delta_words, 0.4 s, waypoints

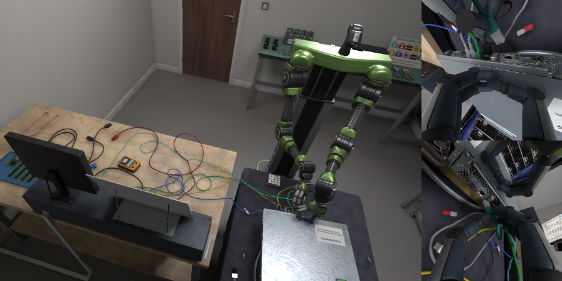R 584 1183 702, -45 28 -85, -51 -86 -1, 3, tips 0 -8 144, 12 8 144, -12 16 146. L 567 1168 620, -55 83 -11, 78 45 -44, 0, tips 0 1 126, 12 -3 126, -12 -2 129. Base. Camera 2107, 6 70 71, 100 -8 0

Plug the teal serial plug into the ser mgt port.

R near 1 tipaway 0 close 3t500515493i500479488m500500500 L right 1 down 9 tipaway 0 open 1t500496497i500506500m500505497 B500501500
